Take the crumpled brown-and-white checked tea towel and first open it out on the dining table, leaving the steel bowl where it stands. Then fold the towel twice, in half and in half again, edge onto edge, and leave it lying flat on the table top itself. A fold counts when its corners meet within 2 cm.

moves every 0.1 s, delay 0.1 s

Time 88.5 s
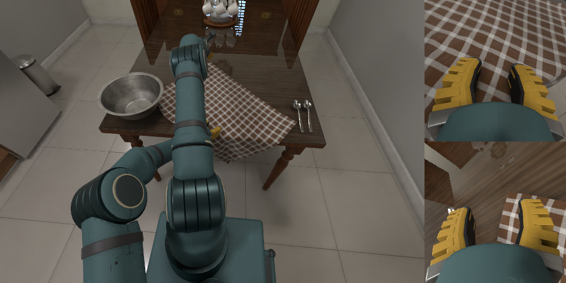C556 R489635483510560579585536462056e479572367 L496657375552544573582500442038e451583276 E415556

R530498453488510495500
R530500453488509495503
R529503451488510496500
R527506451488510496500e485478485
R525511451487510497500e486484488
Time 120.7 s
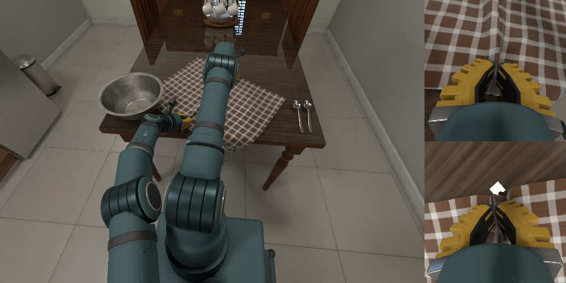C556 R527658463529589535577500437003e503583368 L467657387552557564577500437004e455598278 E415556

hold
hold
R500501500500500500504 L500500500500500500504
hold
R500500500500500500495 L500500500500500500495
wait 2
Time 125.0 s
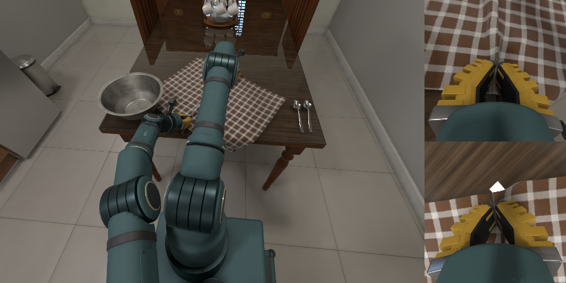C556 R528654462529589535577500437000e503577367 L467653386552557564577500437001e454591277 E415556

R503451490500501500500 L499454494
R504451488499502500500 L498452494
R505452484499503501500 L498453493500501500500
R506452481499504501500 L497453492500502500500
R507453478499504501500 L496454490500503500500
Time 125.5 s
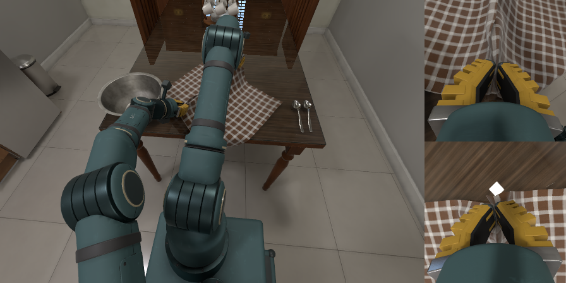C556 R530629456529589534575500434000e503556359 L466629383552557564577500436001e453570273 E415556

R508456476499505501500 L495456488500503499500
R508458475498506501500 L495457488501503499500
R508458472498506501500 L494457487501504499500
R508460471499506501500 L493460486501504499500e493478486
R509461468499508501500 L493462486501504499500e492479485
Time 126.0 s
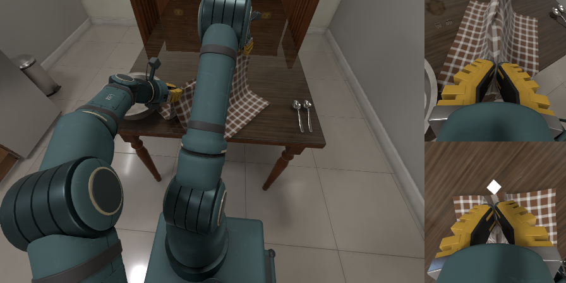C556 R533608444531590530569500428000e503541350 L464608377556555561574500432001e452558268 E415556

R510465464498509502500 L493465486501504499500
R510469460498509502500 L493469486500504499500
R511474458498510502500 L491474485500504499500
R510477455498511502500 L490478484501504499500
R510482453499511502500 L491482485502504499500
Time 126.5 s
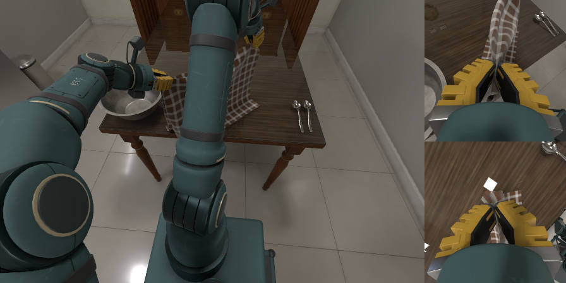C556 R538590424532592523557500418000e499525334 L460590370561554558569499427001e448548260 E415556

R510486453499511502500 L492485486501504499500
R510488451498512502500 L491488485501505499500
R508489450498512502500 L491489485501505498500
R507491450499512502500 L491492487501504498500
R506494450499512502500 L492493488501504499500
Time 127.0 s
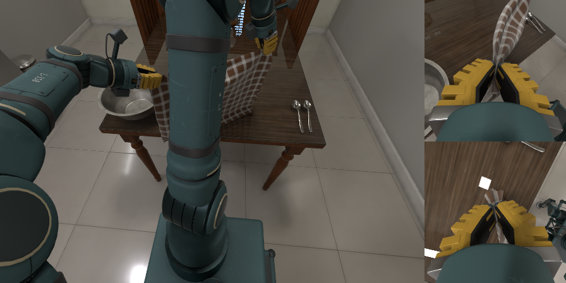C556 R543583398533593514539500408000e493514317 L455582362567551554563500422001e444543255 E415556

R505496450498513502500 L492495489501504499500
R503498449498513503500 L491498490501503499500
R501499449499513503500e490492468 L490501492501503499500
R499501448499514503500e491493467 L491502493501503499500
R498503449499514503500e489495469 L491503493501503499500
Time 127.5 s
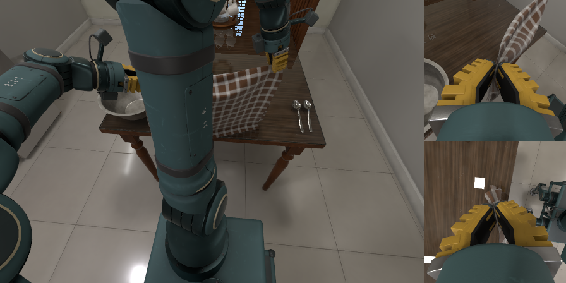C556 R544580368531595505514501401000e485508296 L450580356572548550557500418001e439543252 E415556

R498503454499512503500e487497474 L493503494500503499500
R499503463499510502500 L494503495500502499500
R500502479499506501500
R500501493
L500500501
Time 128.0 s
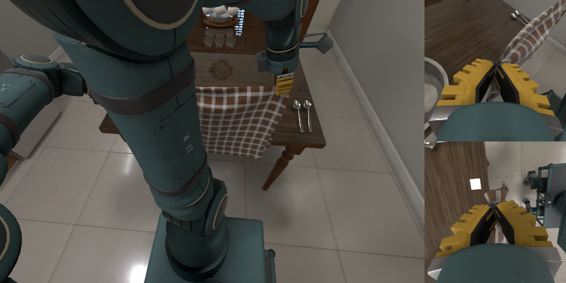C556 R543582350528596499497500400000e481507287 L447581353574547548554500416001e437544251 E415556

hold
hold
hold
R500499500
hold
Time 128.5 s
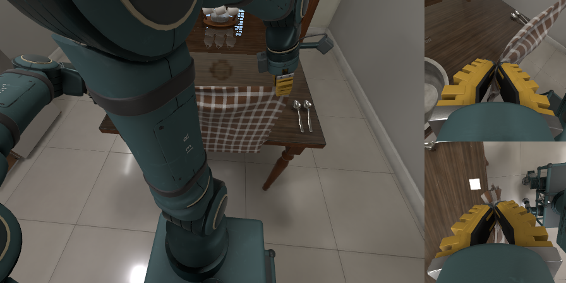C556 R543582350528596499497500400000e481507287 L446581353574547548554500416001e437544251 E415556

hold
hold
hold
hold
hold
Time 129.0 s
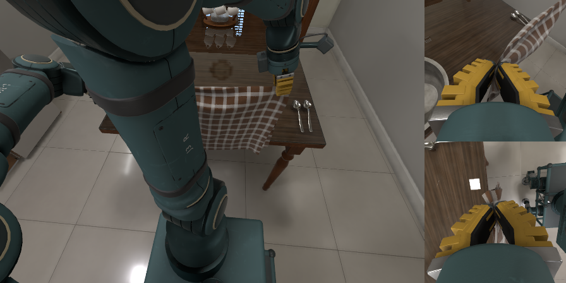C556 R543582350528596499497500400000e481507287 L447581353574547548554500416001e437544251 E415556

hold
hold
hold
hold
hold
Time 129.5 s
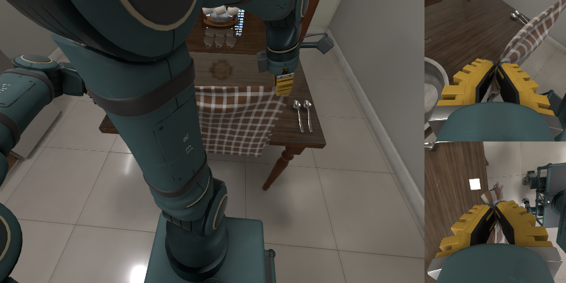C556 R543582350528596499497500400000e481507287 L447581353574547548555500416001e437544251 E415556

hold
hold
hold
hold
hold
